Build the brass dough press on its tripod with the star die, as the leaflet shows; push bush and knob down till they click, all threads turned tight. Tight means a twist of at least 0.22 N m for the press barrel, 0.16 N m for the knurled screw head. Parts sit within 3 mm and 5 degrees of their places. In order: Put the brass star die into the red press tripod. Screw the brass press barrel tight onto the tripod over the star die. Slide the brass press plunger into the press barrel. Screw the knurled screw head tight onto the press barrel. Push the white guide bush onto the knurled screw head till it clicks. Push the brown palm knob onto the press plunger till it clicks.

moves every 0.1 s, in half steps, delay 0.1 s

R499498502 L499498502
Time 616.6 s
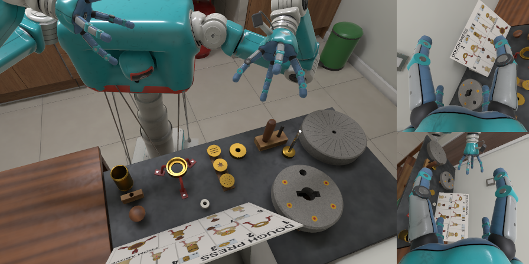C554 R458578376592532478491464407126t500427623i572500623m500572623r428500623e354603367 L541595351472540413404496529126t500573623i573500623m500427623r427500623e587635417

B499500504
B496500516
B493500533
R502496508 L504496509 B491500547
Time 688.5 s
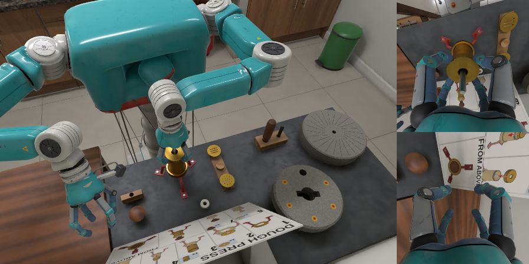C554 R442651296525582449449466421059t500464623i536500623m500536623r464500623e358613330 L484654344500600500569500572053t500533622i533500623m500467623r466500623e547604380

Li476502491m497525491r525502491
Li476502491m497525491r525502491
L499496502500500500500i476502491m497525491r525502491
Li476502491m497525491r525502491
Li476502491m497525491r525502491
Li476502491m497525491r525502491
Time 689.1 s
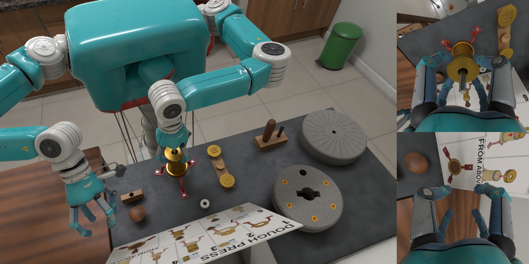C554 R442651296525582449449466421059t500464623i536500623m500536623r464500623e358613330 L484653344500600500571500570053t500533622i533500623m500467623r466500623e547604380

L502498501t500490498i485501496m498515496r516501496
L502500501500498500500t500498500i497500500m500503500r503500500
Lt500501500i501500500m500499500r499500500
L501502503500496500500t500502500i502500500m500498500r498500500
L502502501500480500500t500503500i503500500m500497500r497500500
L502500501500436500500t500504500i503500500m500497500r496500500
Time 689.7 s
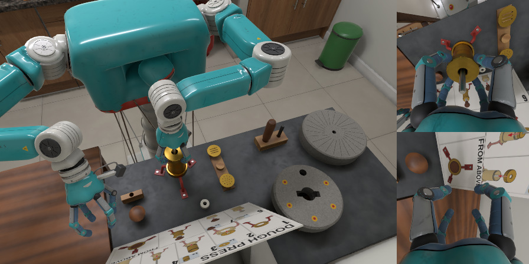C554 R442651296525582449449466421059t500464623i536500623m500536623r464500623e358613330 L484654344500600500570500571058t500535623i535500623m500464623r464500623e547604380

L502496501500400500500t500503500i503500500m500497500
L499496502500386500500
L499498502498384499500
L499498502498384499500i501500500
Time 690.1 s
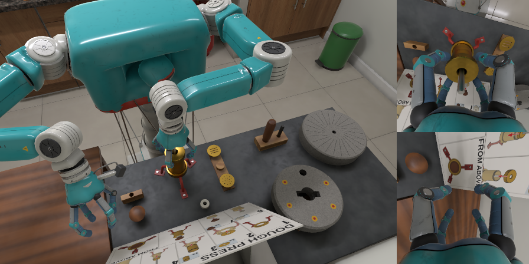C554 R443651296525582449449466421059t500464623i536500623m500536623r464500623e358613330 L484654344500600500514500599064t500539623i538500623m500461623r461500623e547603381

L499496502500384500500t500501500i501500500m500499500
L499496502500384500500r499500500
L499498502500382500500i501500500
L499498502499382502500
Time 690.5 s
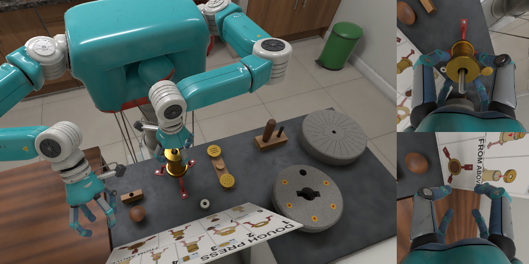C554 R443651296525582449449466421059t500464623i536500623m500536623r464500623e358613330 L484654344501600500426500567066t500539623i539500623m500460623r460500623e547601381

L499496502499384502500
L499496502500384500500
L499498502500384500500
L499498502500384500500
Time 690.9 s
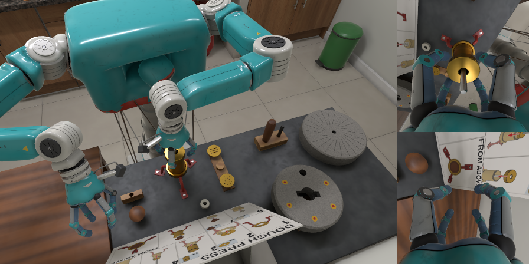C554 R443651296525582449449466421059t500464623i536500623m500536623r464500623e358613330 L484654344500600500401500486066t500539623i540500623m500460623r460500623e547599381

L501496503500384500500
L501496503500384500500
L499498502500384500500
L499498502500384500500
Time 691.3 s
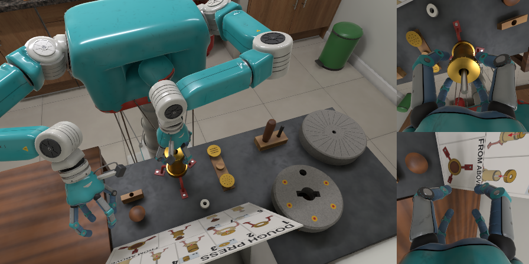C554 R442651296525582449449466421059t500464623i536500623m500536623r464500623e358613330 L484654344500600500438500421066t500539623i540500623m500460623r460500623e547597381

L499498502500384500500
L499498502500384500500
L499496502500382500500
L501496503500382500500
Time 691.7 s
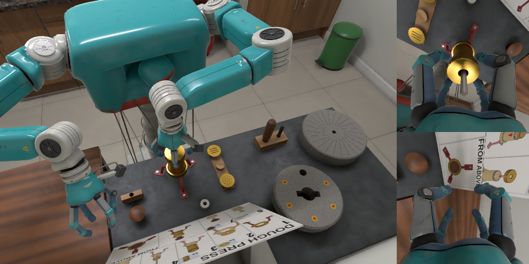C554 R443651296525582449449466421059t500464623i536500623m500536623r464500623e358613330 L484654344500600500531500405066t500539623i540500623m500460623r460500623e546594382

L499498502500384500500
L499498502500384500500
L499498502500384500500
L499496502500384500500
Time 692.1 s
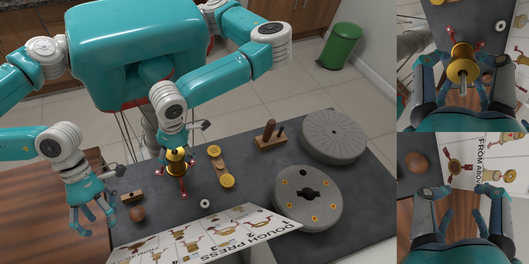C554 R443651296525582449449466421059t500464623i536500623m500536623r464500623e358613330 L484654344500600499593500463066t500539623i540500623m500460623r460500623e545590383

L499496502500402500500t500496500i495500500m500505500r505500500
L499496502500446500500
Lt500496500i495500500m500505500
Lt500496500i495500500m500505500r505500500
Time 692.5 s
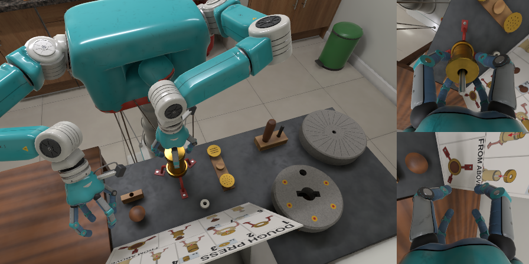C554 R442651296525582449449466421059t500464623i536500623m500536623r464500623e358613330 L484654344500600500598500518060t500536623i536500623m500463623r463500623e544588383

L501498503500520500500t500496500i495500500m500501500r505500500
L501498503500566500500t500496500i499500500r499500500
L499498502500604500500i494500498m500507498r506500498
L499498502500618500500t500492498i486500496m500516496r515500496
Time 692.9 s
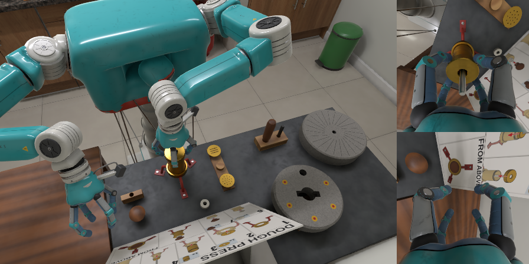C554 R442651296525582449449466421059t500464623i536500623m500536623r464500623e358613330 L484654344500600500599500486057t500533623i535500624m500463624r464500623e545590383

L499498502500620500500t500487496i479500493m500524492r523500493
L499498502500618500500m500522493
L499498502500618500500r521500493
L501496503500618500500
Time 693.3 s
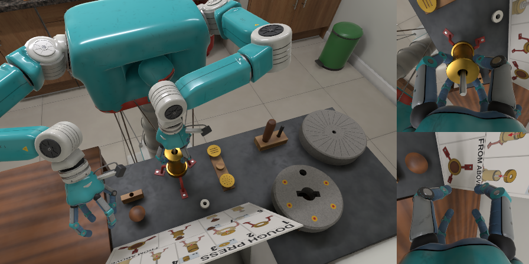C554 R442651296525582449449466421059t500464623i536500623m500536623r464500623e358613330 L484654344500600500552500415054t500533623i533500623m500466623r466500623e546594382

L501496503500620500500
L501498503500620500500
L501496503500620500500
L501496503500618500500
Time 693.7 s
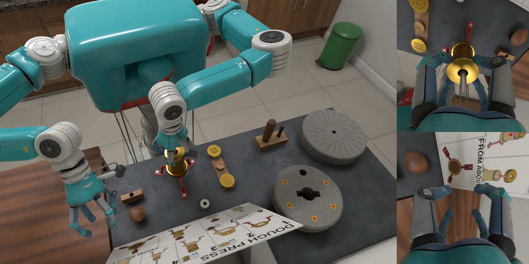C554 R442651295525582449449466421059t500464623i536500623m500536623r464500623e358613330 L484654344500600500477500403054t500533623i533500623m500466623r466500623e546597381

L502498504500618500500
L502496504500618500500
L502496504500618500500
L502496504500620500500
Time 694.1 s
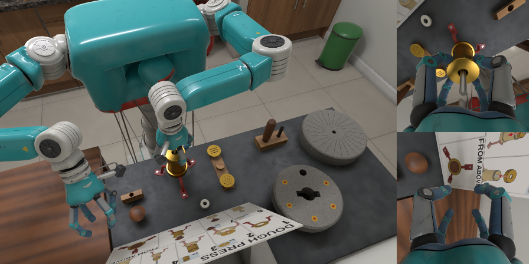C554 R442651295525582449449466421059t500464623i536500623m500536623r464500623e358613330 L484654344500600500410500456054t500533623i533500623m500466623r466500623e546600381

L502496504498620499500
L503496502498618499500
L503496502500618500500
L503496502500618500500
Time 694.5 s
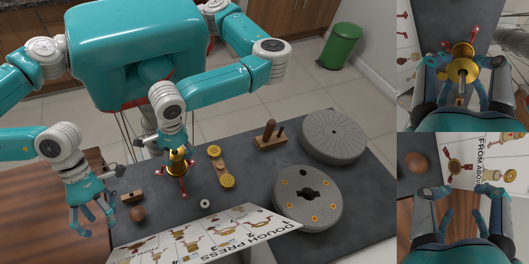C554 R442651296525582449449466421059t500464623i536500623m500536623r464500623e358613330 L484654344500600500415500552054t500533623i533500623m500466623r466500623e547603381

L503496502500618500500e498500499
L503496502498620499500
L503496502498620499500
L503496499500618500500
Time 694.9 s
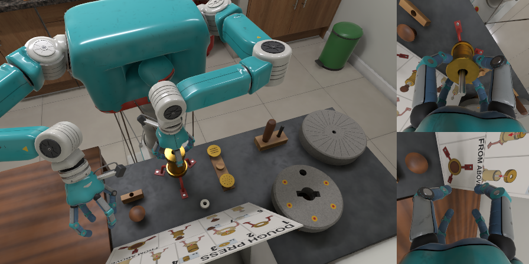C554 R442651296525582449449466421059t500464623i536500623m500536623r464500623e358613330 L484654344500600500476500597054t500533623i533500623m500466623r466500623e547603381

L503496499501618498500
L502496501498618499500
L502496501498600499500
L502496501500556500500
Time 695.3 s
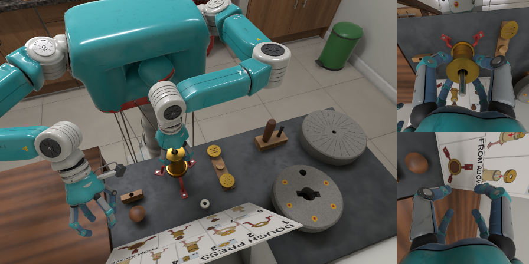C554 R442651296525582449449466421059t500464623i536500623m500536623r464500623e358613330 L484654344500600500567500574054t500533623i533500623m500466623r466500623e547605380

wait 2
Lt500489496i483500495m499518495r517500495
Lt500495499i493500499m500508499r507500499
Lt500501500i501500500m500499500r499500500
L500496500498490499500t500502500i502500500m500498500r498500500
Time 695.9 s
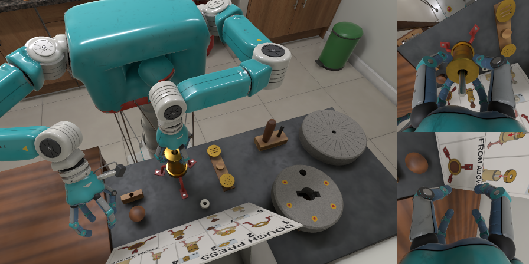C554 R442651296525582449449466421059t500464623i536500623m500536623r464500623e358613330 L484654344500600500578500563055t500533623i534500623m500465624r466500623e547605380

L500496500500450500500t500503500i503500500m500498500r497500500
L500498500500408500500t500504500i503500500m500497500r496500500
L500498500500388500500t500505500i504500500m500496500
L499498502500384500500i504500499r497500500
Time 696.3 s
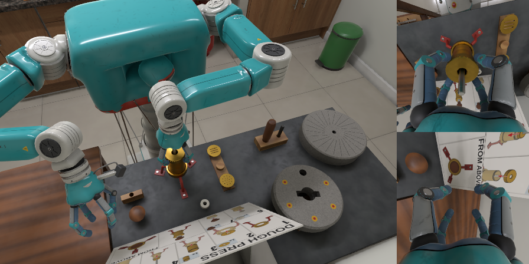C554 R443651296525582449449466421059t500464623i536500623m500536623r464500623e358613330 L484654344500600500541500591062t500537623i538500623m500462624r462500623e547604380

L499498502500384500500i503500500m500498500
L499496502500386500500i501500500
L499496502500386500500
L499498502500384500500
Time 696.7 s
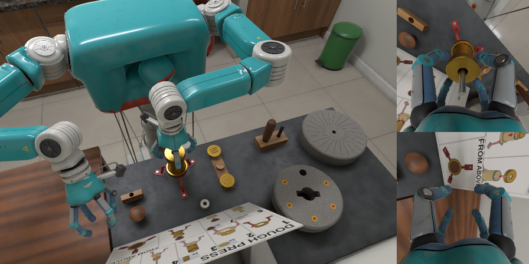C554 R443651296525582449449466421059t500464623i536500623m500536623r464500623e358613330 L484654344500600500468500595067t500540623i541500623m500460623r460500623e547603380

L499498502500384500500
L499498502500384500500
L499496502500384500500
L499496502498384499500
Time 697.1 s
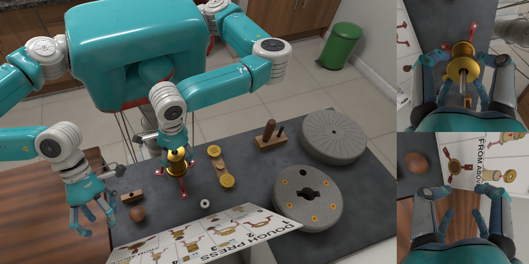C554 R443651296525582449449466421059t500464623i536500623m500536623r464500623e358613330 L484654344500600500407500536067t500540623i540500623m500460623r460500623e547601381

L501498503498386499500
L501498503500384500500
L499496502500384500500
L499496502500384500500
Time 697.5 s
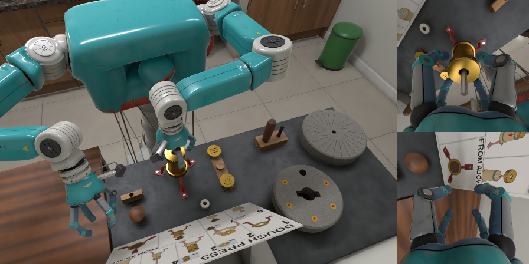C554 R443651296525582449449466421059t500464623i536500623m500536623r464500623e358613330 L484654344500600500412500453067t500540623i540500623m500460623r460500623e547599381

L499498502500386500500
L499498502500384500500
L499496502500384500500
L499496502500384500500
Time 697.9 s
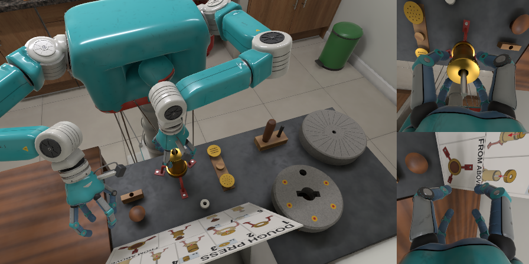C554 R443651296525582449449466421059t500464623i536500623m500536623r464500623e358613330 L484654344500600500490500401067t500540623i540500623m500460623r460500623e546596381

L499498502500386500500
L499498502500384500500
L501498503500384500500
L499496502500386500500
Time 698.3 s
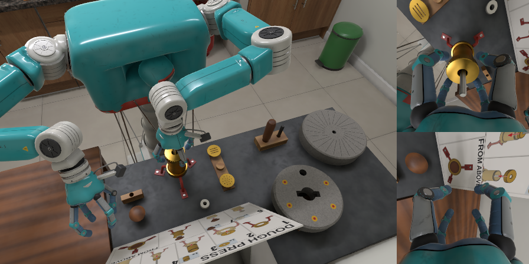C554 R443651296525582449449466421059t500464623i536500623m500536623r464500623e358613330 L484654344500600500569500428067t500540623i540500623m500460623r460500623e546593382

L499498502500386500500
L499498502500392500500t500496500i496500500m500505500r504500500
L501496503500432500500t500495500i495500500r505500500
Li495500500m500505500
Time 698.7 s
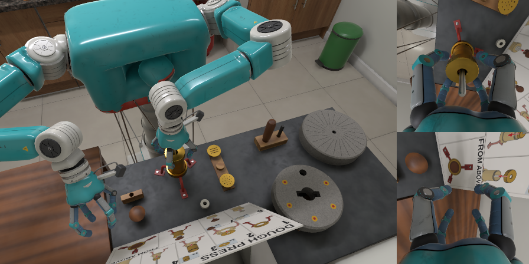C554 R442651296525582449449466421059t500464623i536500623m500536623r464500623e358613330 L484654344500600500600500499064t500538623i539500623m500461624r462500623e545590383

Lt500495500i495500500m500506500r505500500
L499498502500510500500t500495500i495500500m500501500r505500500
L499498502500550500500t500499500i498500500m500503499r501500500
L499498502500594500500t500495499i491500498m500511497r509500498
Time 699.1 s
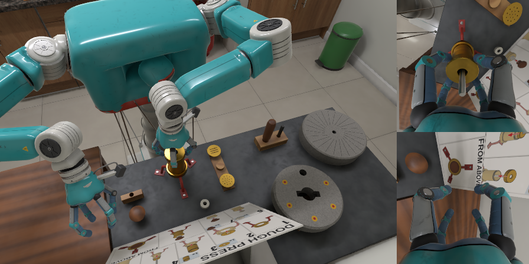C554 R442651296525582449449466421059t500464623i536500623m500536623r464500623e358613330 L484654344500600500600500496057t500534623i535500624m500464624r465500623e545590383

L499498502500616500500t500490497i483500495m500519494r516500495
L499498502498618499500t500486496i479500493m500522493r521500493
L499498502498618499500
L501496503500620500500
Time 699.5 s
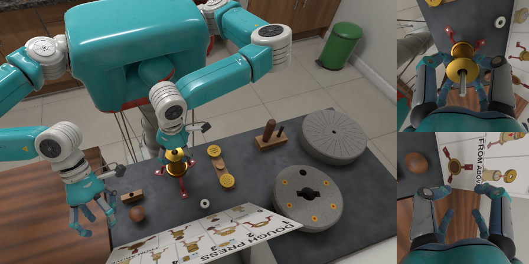C554 R442651296525582449449466421059t500464623i536500623m500536623r464500623e358613330 L484654344500600500563500423054t500533623i533500623m500466623r466500623e546594382

L501496503500618500500
L501498503500618500500
L501496503498618499500
L502496501498620499500
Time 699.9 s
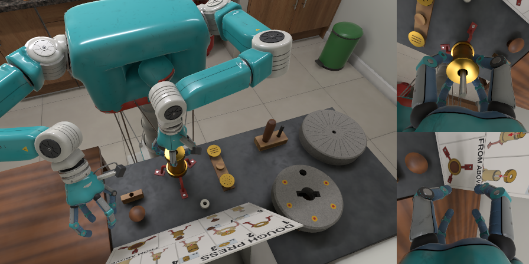C554 R442651296525582449449466421059t500464623i536500623m500536623r464500623e358613330 L484654344500600500480500402054t500533623i533500623m500466623r466500623e546598381

L502496501500620500500
L502496501500618500500
L502496501500618500500
L502496501498618499500
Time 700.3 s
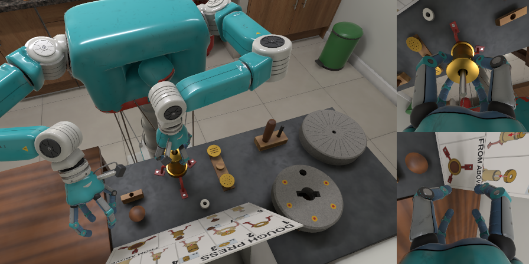C554 R442651296525582449449466421059t500464623i536500623m500536623r464500623e358613330 L484654344500600500411500454054t500533623i533500623m500466623r466500623e547600381

L502496501498618499500
L502496501500618500500
L503496499500620500500e500500500
L503496499500616500500
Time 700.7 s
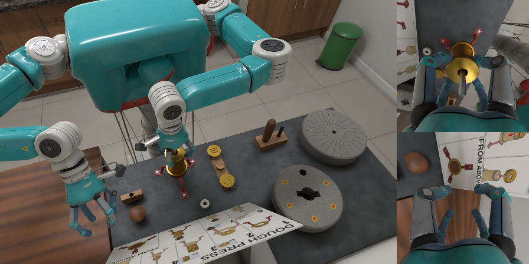C554 R442651296525582449449466421059t500464623i536500623m500536623r464500623e358613330 L484655344500600500404500529054t500533623i533500623m500466623r467500623e547602381

L503496499498606499500
L503496499498592499500
L503496499500574500500
L503496499500558500500
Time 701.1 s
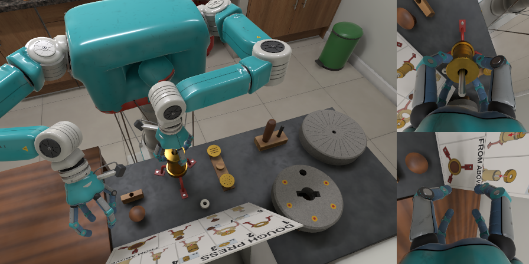C554 R442651296525582449449466421059t500464623i536500623m500536623r464500623e358613330 L484655344500600500459500591054t500533623i534500623m500466623r467500623e547603380

L503496499500542500500
L503496499498528499500
L501496498498516499500
Lt500487495m499519494
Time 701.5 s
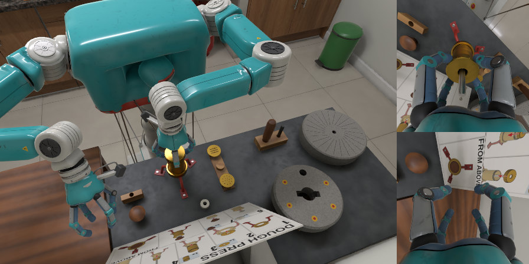C554 R442651296525582449449466421059t500464623i536500623m500536623r464500623e358613330 L484655344500600500485500599054t500533623i534500623m500466623r467500623e547604380

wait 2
L502496501t500493499i490500498m500510498r510500498
Lt500500501i499500500m500500501r501500500
L500496500500502500500t500502500i501500500m500499500r498500500
L500492500500500500500t500502500i502500500m500497500r497500500
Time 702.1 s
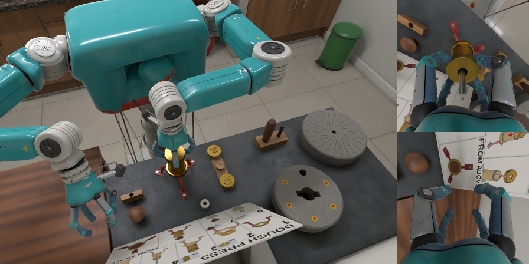C554 R442651296525582449449466421059t500464623i536500623m500536623r464500623e358613330 L484655344500600500485500599056t500535624i535500623m500465624r466500623e547603380

L499470502500494500500t500503500i503500500m500496500r496500500
L502440501500486500500t500499500i499500500m500505500r504500500
L503408499497474501500t500499500i499500500r508500500
L511392490494462501500t500499500i499500500r510500500
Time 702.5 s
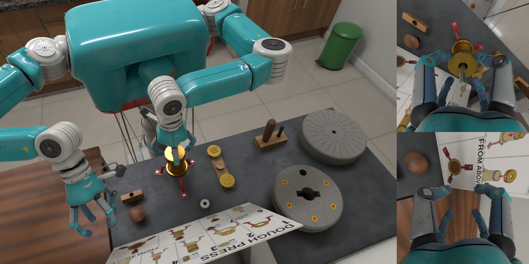C554 R443651296525582449449466421059t500464623i536500623m500536623r464500623e358613330 L484648344500600500480500598060t500537623i537500623m500464624r464500623e546600381

L537426459491454504500m500506500r505500500
L563476429484452507500t500499500i498500500m500502500r501500500
L574526419481450507500t500493498i490500497m500509497r507500497
L568560425486448508500t500496500i496500500m500503500r502500500
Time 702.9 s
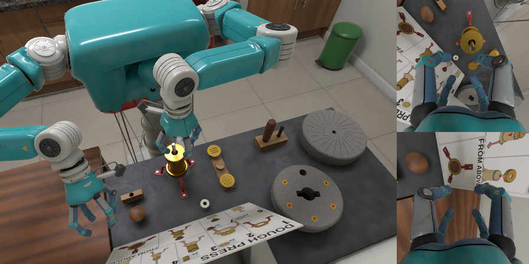C554 R442651296525582449449466421059t500464623i536500623m500536623r464500623e358613330 L492634335498600492450506586052t500536623i536500623m500471623r472500623e549592384

L553588441497448505500t500495500i495500500
L536606457508450503500t500497501i497500501m500499501
L522616472516452501500t500496500i496500500
L513616482516458501500t500497499i496500499m500505498r505500499
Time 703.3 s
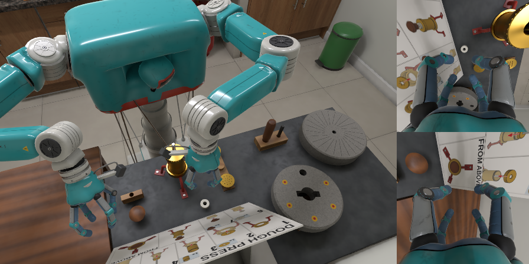C554 R443651296525582449449466421059t500464623i536500623m500536623r464500623e358613330 L505655320499600491418504557042t500529623i529500623m500474623r474500623e550606381

L504594493512468500500t500492497i488500496m500512496r513500496
L501566498507480500500t500498499i497500499m500503499r503500499
L499534502504490500500t500494499i492500498m500507498r507500498
Lt500502502i505500502m500493502r492500502
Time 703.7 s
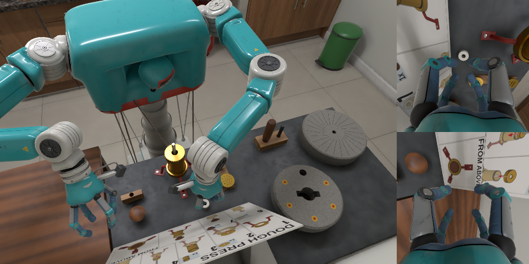C554 R442651296525582449449466421059t500464623i536500623m500536623r464500623e358613330 L506674319500600500408500539030t500524621i522500621m500481621r481500621e546615380

Lm500493502r493500502
hold
L502500501
L502516501t500501500
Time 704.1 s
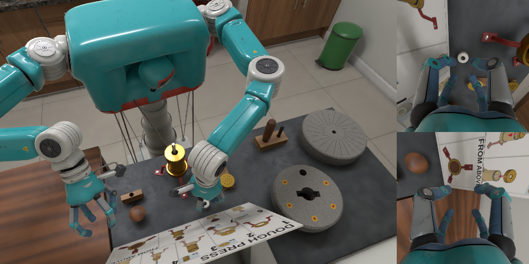C554 R442651296525582449449466421059t500464623i536500623m500536623r464500623e358613330 L506675319500600500408500538037t500525623i526500623m500475623r475500623e546615380

L502536501
L499546502
L499546502498500499500
L499538502
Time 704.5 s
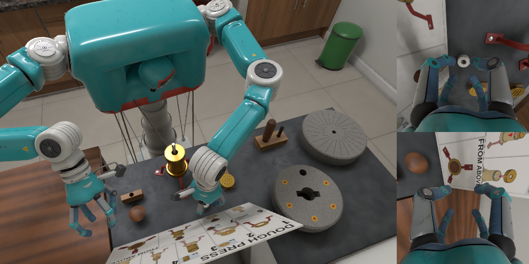C554 R442651295525582449449466421059t500464623i536500623m500536623r464500623e358613330 L506683319500600500408500539039t500526623i526500623m500474623r474500623e545620380

L500526500
L499512502
hold
hold
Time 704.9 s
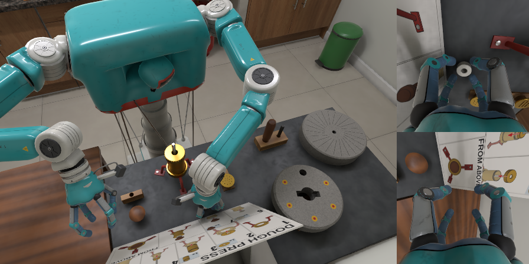C554 R443651296525582449449466421059t500464623i536500623m500536623r464500623e358613330 L506688319500600499408500538039t500526623i526500623m500474623r474500623e545622380

hold
Lt500495500i493500500m500504500r504500500
Li491500500
Lt500495500i496500500m500505500r505500500
Lt500495500i495500500m500505500r505500500
